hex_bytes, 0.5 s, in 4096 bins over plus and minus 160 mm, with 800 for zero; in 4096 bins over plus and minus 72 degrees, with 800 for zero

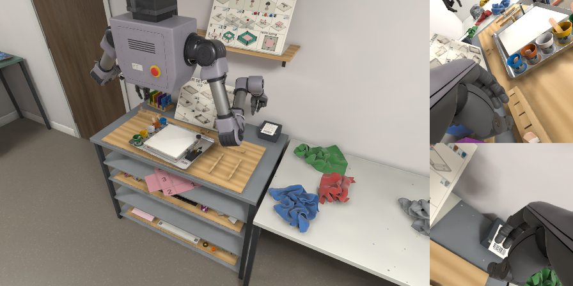R 236 766 1283, -4 100 -7, 45 8 89, 31, tips 15 24 124, 22 69 125, 5 70 125, -11 40 66, -27 38 59. L -461 876 1611, 3 100 -4, -88 5 47, 19, tips 14 -30 124, 22 -64 125, 5 -64 125, -11 -40 66, -27 -38 59. Base. Camera 1019, 1 61 79, 100 -2 0

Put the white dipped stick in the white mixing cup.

800800800800800800ABF8008008008008008008008008008008008008008008007749C77DC7C67E87DCCC0800800800800800800800800800800800800800800800800800800
